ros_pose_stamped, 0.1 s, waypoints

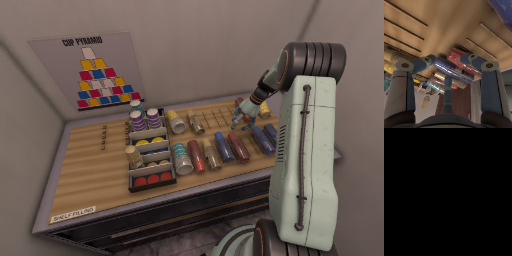R 465 -271 103, 6 37 -93, -98 18 0, 55, tips 0 -35 147, 31 18 147, -31 18 147. Base. Camera 40 177 737, 59 -28 -75, -43 -90 0
pose: {position: {x: 0.4653, y: -0.2709, z: 0.1026}, orientation: {x: -0.629, y: 0.753, z: 0.124, w: 0.146}}
gripper: {position: 0.0549}
thumb: {thumb_x: 0.0000, thumb_y: -0.0349, thumb_z: 0.1469}
index: {index_x: 0.0309, index_y: 0.0178, index_z: 0.1468}
middle: {middle_x: -0.0310, middle_y: 0.0180, middle_z: 0.1465}
base: {forward: 0.0000, left: 0.0000, turn_left: 0.000}

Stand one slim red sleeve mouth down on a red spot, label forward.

pose: {position: {x: 0.4688, y: -0.2595, z: 0.0627}, orientation: {x: -0.629, y: 0.753, z: 0.124, w: 0.146}}
gripper: {position: 0.0567}
thumb: {thumb_x: 0.0000, thumb_y: -0.0369, thumb_z: 0.1469}
index: {index_x: 0.0310, index_y: 0.0179, index_z: 0.1467}
middle: {middle_x: -0.0308, middle_y: 0.0180, middle_z: 0.1468}
base: {forward: -0.0001, left: -0.0004, turn_left: 0.000}
